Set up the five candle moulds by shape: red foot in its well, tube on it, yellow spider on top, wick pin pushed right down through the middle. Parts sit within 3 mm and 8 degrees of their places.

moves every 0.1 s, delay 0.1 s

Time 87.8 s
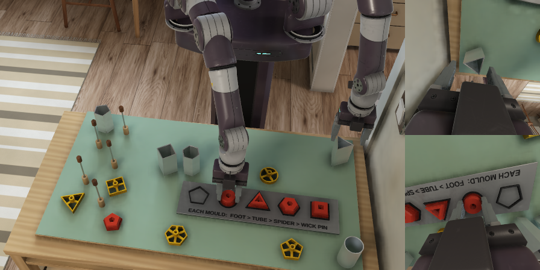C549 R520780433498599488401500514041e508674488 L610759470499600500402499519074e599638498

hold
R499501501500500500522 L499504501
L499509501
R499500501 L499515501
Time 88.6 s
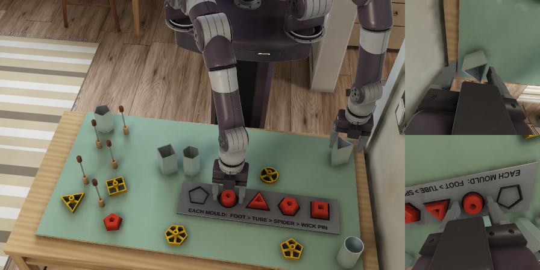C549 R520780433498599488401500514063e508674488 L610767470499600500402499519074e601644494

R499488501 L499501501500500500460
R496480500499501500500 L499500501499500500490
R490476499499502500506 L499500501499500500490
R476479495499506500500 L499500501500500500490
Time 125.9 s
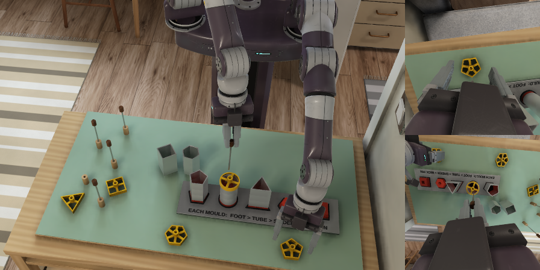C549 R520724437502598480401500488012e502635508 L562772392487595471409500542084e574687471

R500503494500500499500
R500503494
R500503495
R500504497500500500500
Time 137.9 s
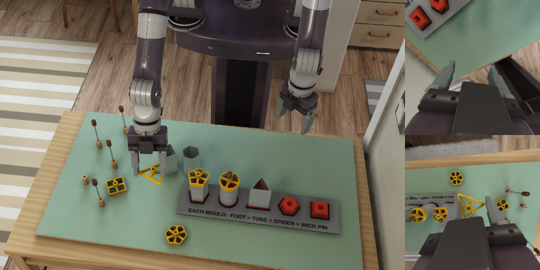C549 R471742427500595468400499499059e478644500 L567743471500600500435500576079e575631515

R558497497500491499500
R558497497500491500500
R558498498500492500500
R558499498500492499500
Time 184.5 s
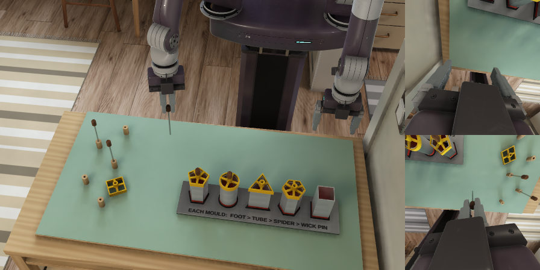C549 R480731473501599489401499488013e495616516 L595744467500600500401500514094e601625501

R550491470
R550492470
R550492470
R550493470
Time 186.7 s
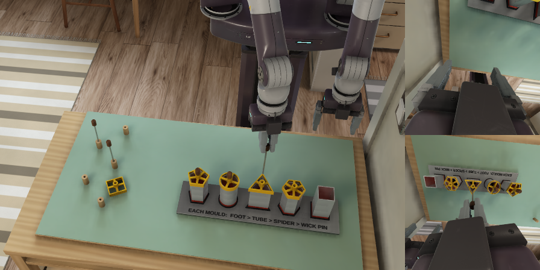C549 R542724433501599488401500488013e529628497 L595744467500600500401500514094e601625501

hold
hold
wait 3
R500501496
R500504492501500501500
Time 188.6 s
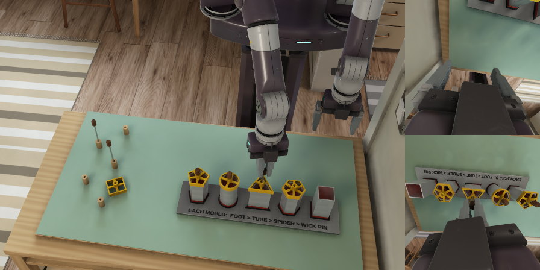C549 R542747430500599490401499488013e531643488 L595744467500600500401500514094e601625501

R499513501
R500510501
R500509501
R500507501
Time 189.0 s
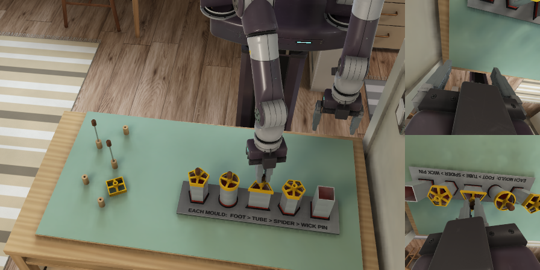C549 R542753430500599489401499488013e531648486 L595744467500600500401500514094e601625501

R499503501
hold
hold
R500500501500500500522
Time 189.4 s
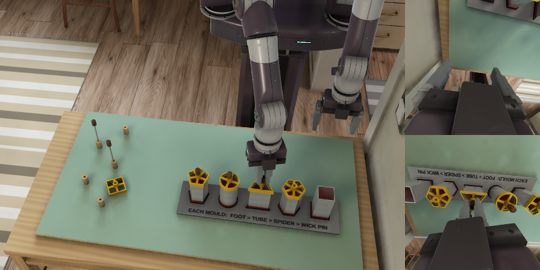C549 R542754430501599489401499488013e531649486 L595744467500600500401500514094e601625501

hold
hold
R499498502 L500499502
R499497502
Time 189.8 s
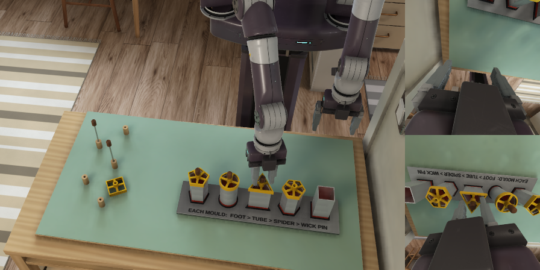C549 R542754430501599489401499488035e531649486 L595744466500600500401500514094e601625501

R499496501
R500492501
R500486501
R498478502
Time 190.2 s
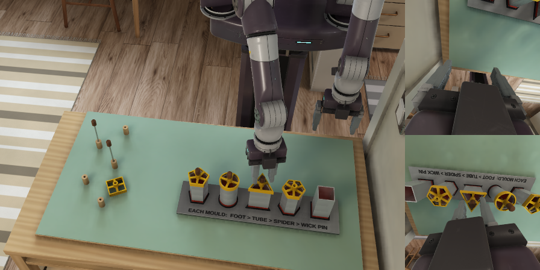C549 R542752430501599489401499488035e531648486 L595744467500600500401500514094e601625501

R492472504500500500504
R477477508
R462486512499500500500
R452493515
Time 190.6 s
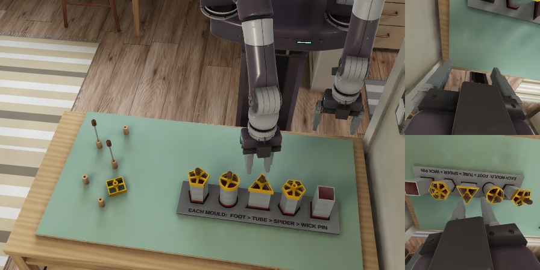C549 R536743432501599489401499488039e528640489 L595744467500600500401500514094e601625501

R447496517498500500500
R445499518
R444500518499500500500
R445501518499500500500
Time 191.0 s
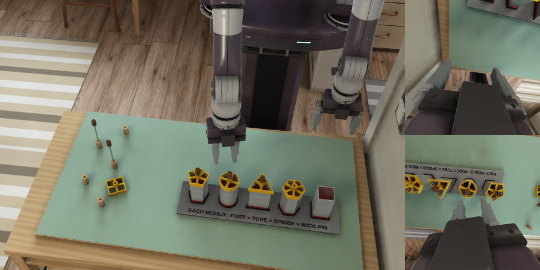C549 R514741439501599486401500488039e516633493 L595744467500600500401500514094e601625501

R444501518498500500500
R445502517
R445503518499500501500
R445503517498500501500
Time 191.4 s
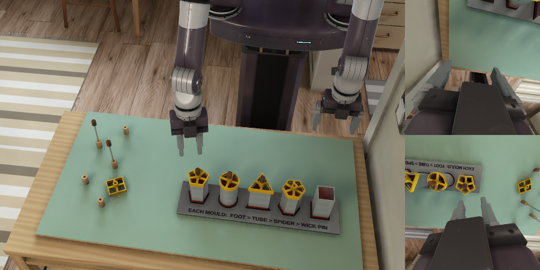C549 R491742446502599484401500488039e502631497 L595744467500600500401500514094e601625501

R445503517
R445503517498500500500
R445503517
R444504518498500501500
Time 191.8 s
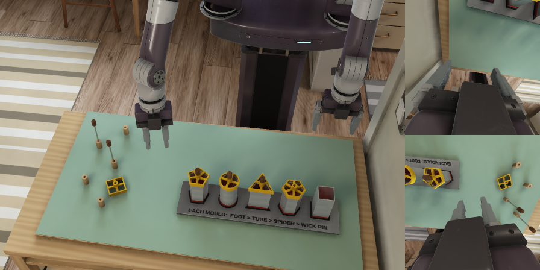C549 R468744453503598481401501488039e488632502 L595744467500600500401500514094e601625501

R445504518
R448504517499500500500
R452505515499500500500
R459505513
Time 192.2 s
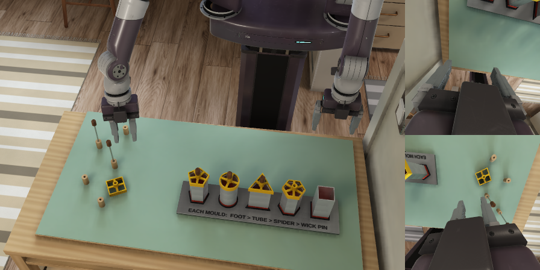C549 R445746460504598479401501487039e475637507 L595744467500600500401500514094e601625501

R468505510499501501500
R479505507
R489504504499500501500
R497502502
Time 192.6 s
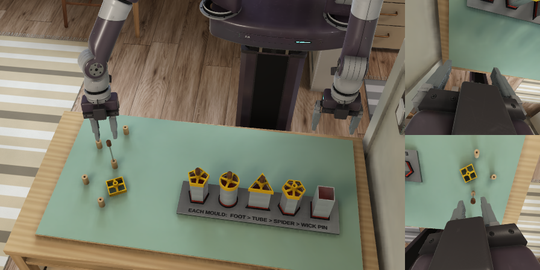C549 R433749464503598478401501488039e466642510 L595744467500600500401500514094e601625501

hold
hold
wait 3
R502498501
hold
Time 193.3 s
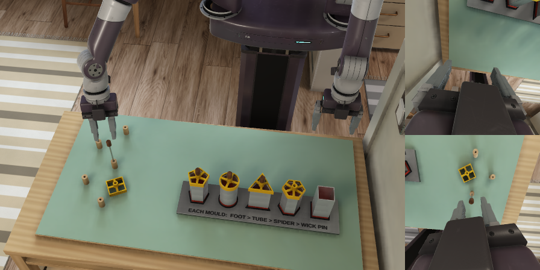C549 R432749464503597478401500488039e466643510 L595744467500600500401500514094e601625501

hold
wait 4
R503503501
R505508501500501500500
R504514501
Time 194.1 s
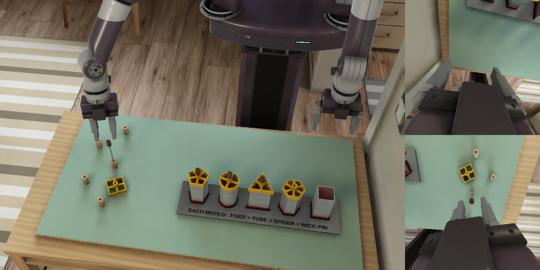C549 R433750464503597478401500488039e466643510 L595744467500600500401500514094e601625501

R502518501
R501516501
R501510501500500500462
R501504501
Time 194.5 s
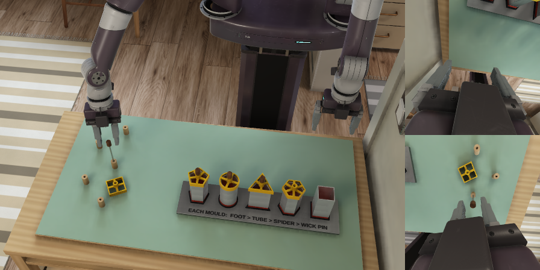C549 R433757464503597478401500488039e465648509 L595744467500600500401500514094e601625501

R502501501
hold
R501500501
hold
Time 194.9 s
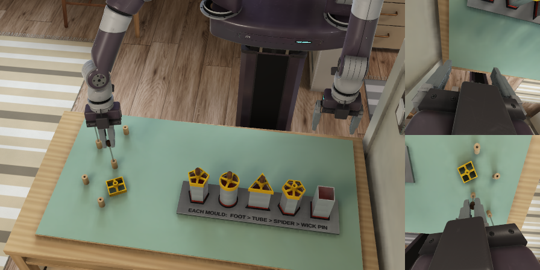C549 R434758464503597478401500488013e465649509 L595744467500600500401500514094e601625501

R501499501
R501495501
R501487501
R501474501
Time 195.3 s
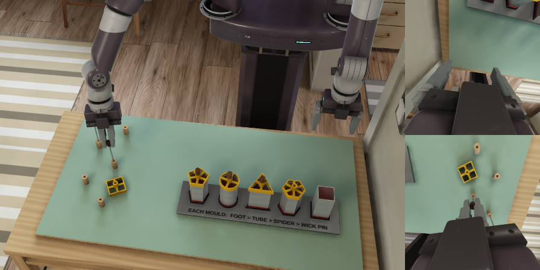C549 R434757464503598478401501488013e465648509 L595744467500600500401500514094e601625501

R503464501
R513459499
R524460495
R536466491500500500500
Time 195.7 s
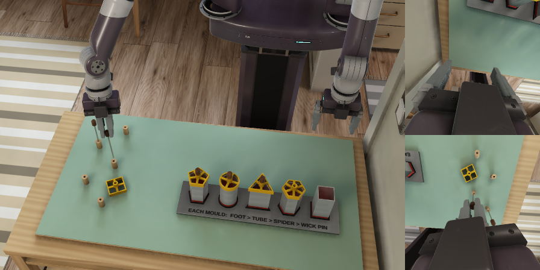C549 R435744464503597478401500488013e469638511 L595744467500600500401500514094e601625501

R545473489
R550478489
R552482489
R553485488
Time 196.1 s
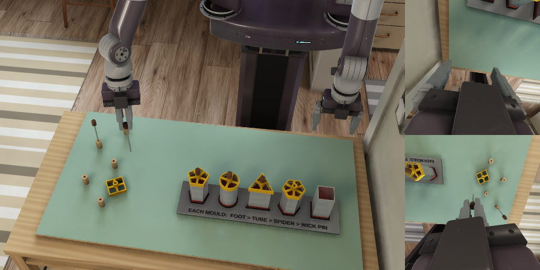C549 R452733459502597478401499489013e481627511 L595744467500600500401500514094e601625501

R553486487
R554487487
R553489488
R554490487
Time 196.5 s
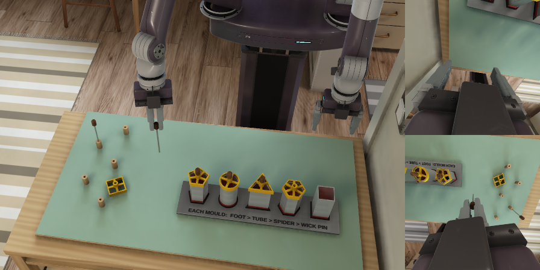C549 R474727453502598478401499489013e493621511 L595744467500600500401500514094e601625501

R554490487
R554490487500499499500
R554491488
R554492488
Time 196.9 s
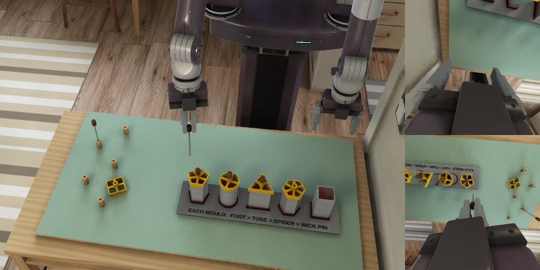C549 R496723448502598478401499488013e505618509 L595744467500600500401500514094e601625501

R553493487
R554493487
R554494487
R555494487
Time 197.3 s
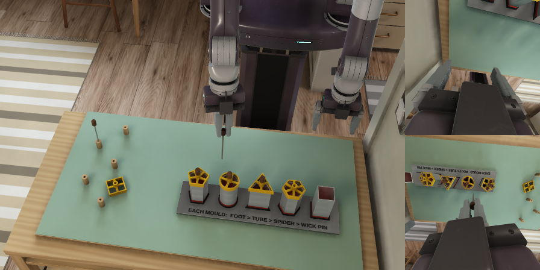C549 R518720442502598479401499488013e516618507 L595744467500600500401500514094e601625501

R554495488
R554496487
R554498487
R551501488
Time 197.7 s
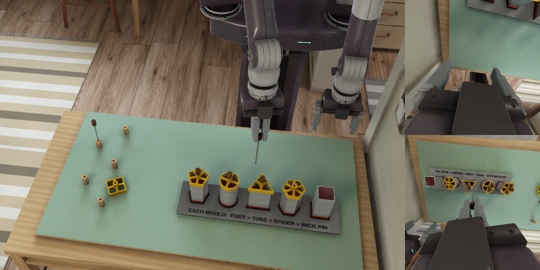C549 R540718436502598479401499488013e527621504 L595744467500600500401500514094e601625501

R547503489
R538506491
R528509494
R517510497
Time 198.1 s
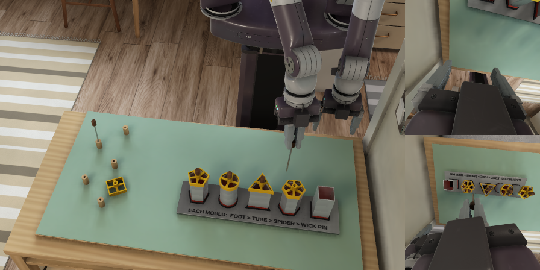C549 R558719432502598479401499488013e537627500 L595744467500600500401500514094e601625501

R507508499
R502504501
R500501501
hold
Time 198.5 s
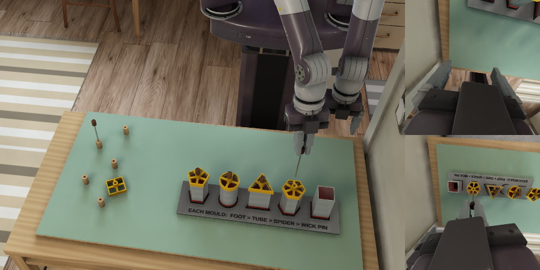C549 R564723430503598478401500488013e540631498 L595744467500600500401500514094e601625501

hold
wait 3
R498499502
hold
hold
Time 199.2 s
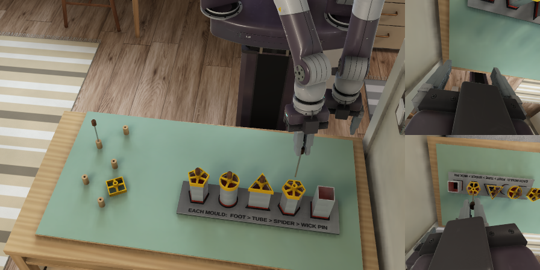C549 R564724430503598478401500488013e540631498 L595744467500600500401500514094e601625501

R499499501
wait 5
R500500498
R500501495
R500502493501500501500
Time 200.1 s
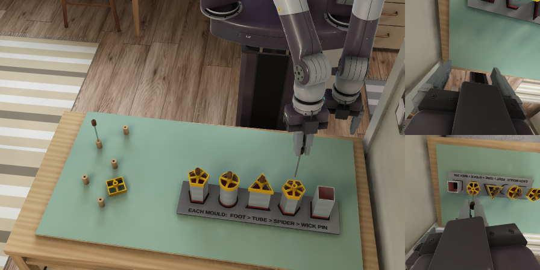C549 R564724430503598478401500488013e540631498 L595744467500600500401500514094e601625501

R500503493
R500504495
R500504497
R499505500
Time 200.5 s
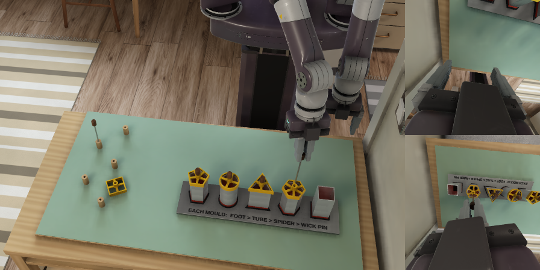C549 R564725426502598480401499488013e540635495 L595744467500600500401500514094e601625501

R499508501
R499512501
R500515501
R500522501
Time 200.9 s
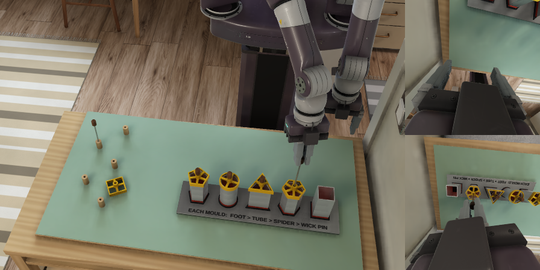C549 R564728426502598479401499488013e541637494 L595744467500600500401500514094e601625501

R499530502
R499533502
R499531501
R500525501
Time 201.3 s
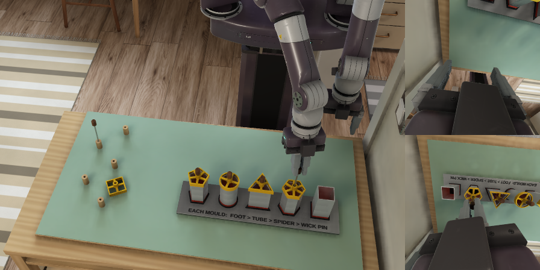C549 R564739426502598480401499488013e542644491 L595744467500600500401500514094e601625501

R499519501
R499514502
R499511502
R500508501
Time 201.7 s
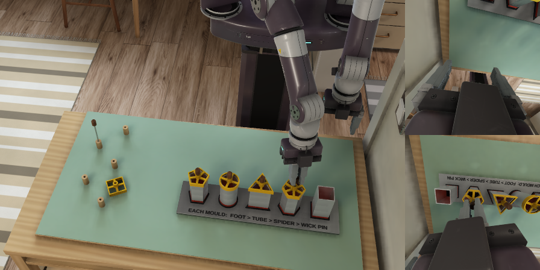C549 R564750426502598479401499488013e543650489 L595744467500600500401500514094e601625501

R500506501
hold
R499501502
hold
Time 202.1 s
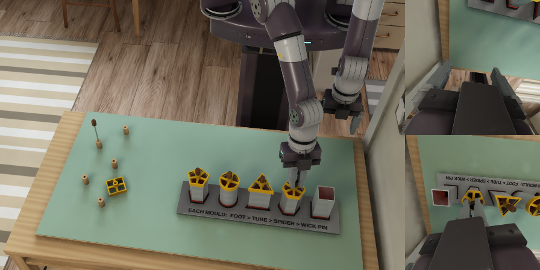C549 R564753426502598479401499488013e543653488 L595744467500600500401500514094e601625501

R499500501
R499500501500500500522
R499499501
hold
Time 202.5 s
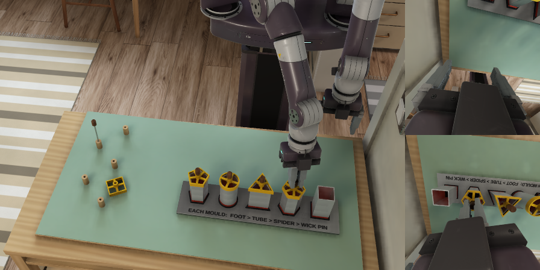C549 R564753426502598479401499488014e543652488 L595744467500600500401500514094e601625501

R500497501
hold
hold
R499497501
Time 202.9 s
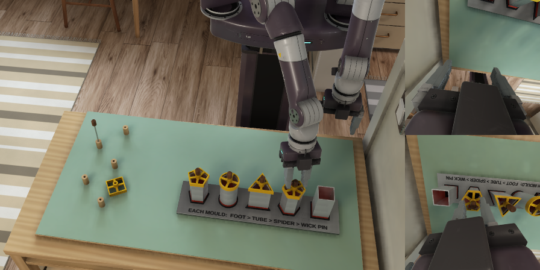C549 R564753426502598479401499488035e543652488 L595744467500600500401500514094e601625501

R499492501
R499485501
R497474501
R492466502500500500540
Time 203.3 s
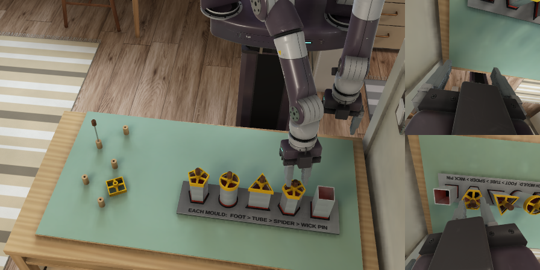C549 R564750426502598479401499488035e543650489 L595744467500600500401500514094e601625501

R476469505500499500540
R460476506499498500525
R449486507499497500500
R444493507499497500500
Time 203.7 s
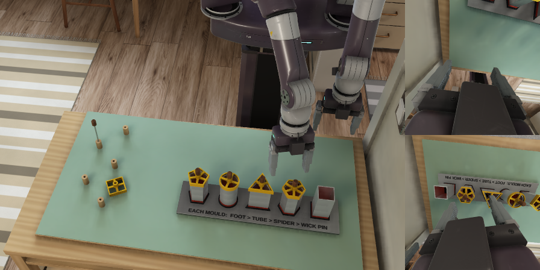C549 R555738427502598478401499486077e536639492 L595744467500600500401500514094e601625501

R443499507499497500500
R442502508499497500500
R442504508499497500500
R443505508498497500500
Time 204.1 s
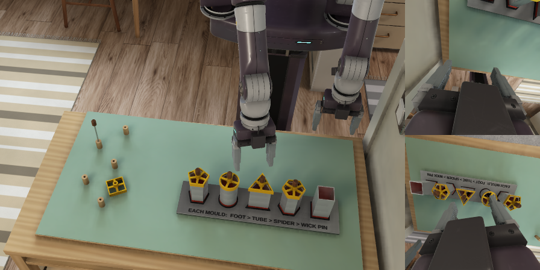C549 R532737430504597477402500481077e523633494 L595744467500600500401500514094e601625501

R444507508498497500500
R443508508
R444509508499498500500
R444509507499497500500
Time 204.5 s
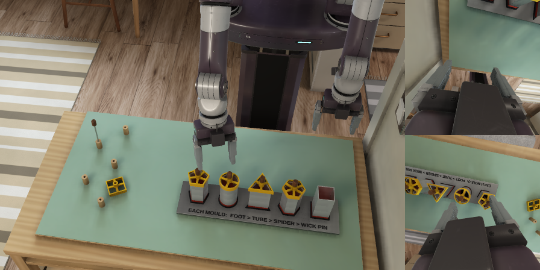C549 R508740433506597475403500478077e509633495 L595744467500600500401500514094e601625501

R444510508498497501500
R445510508498497501500
R445512508499497500500
R446514508499497500500
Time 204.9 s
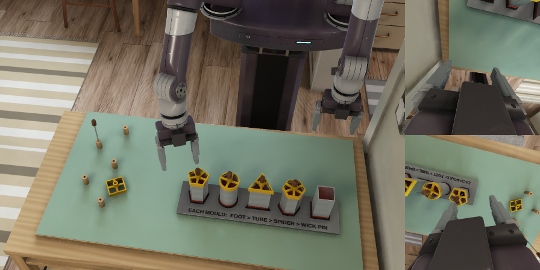C549 R484744436508596473404500473077e495637497 L595744467500600500401500514094e601625501

R446515507498497500500e465520501 Le500501500
R447517507
R448520507499498501500
R450523507499497500500
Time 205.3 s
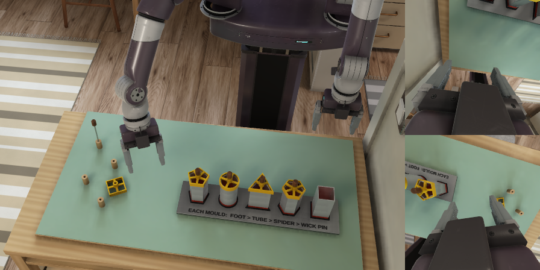C549 R461751439510595471405501469077e480646498 L595744467500600500401500514094e601625501

R454527507498497500500
R461530505
R473530504499499501500
R484527503
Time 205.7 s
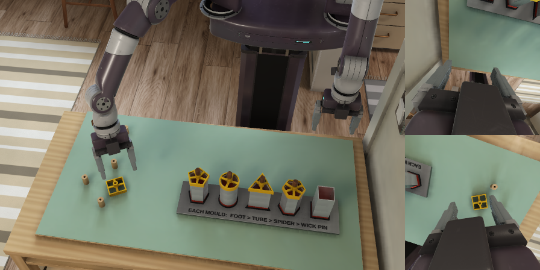C549 R441763442512595470406501466077e467662500 L595744467500600500401500514094e601625501

R493520501
R498512500
R501505500
hold
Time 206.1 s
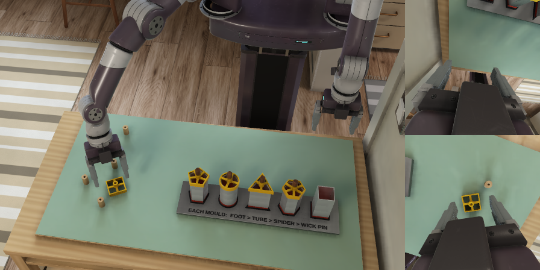C549 R436772442512595470406501465077e464672500 L595744467500600500401500514094e601625501

hold
hold
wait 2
R502498501
R503498501
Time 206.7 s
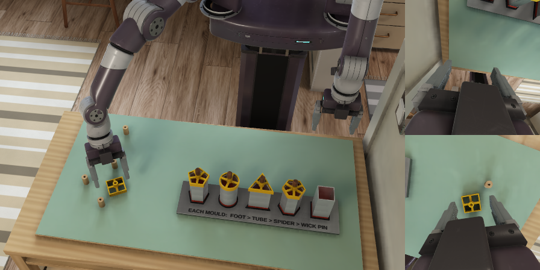C549 R437773442512595470406500465077e465672500 L595744467500600500401500514094e601625501

hold
hold
hold
R504503503 L501499505
R506509504500501500500 L502499511
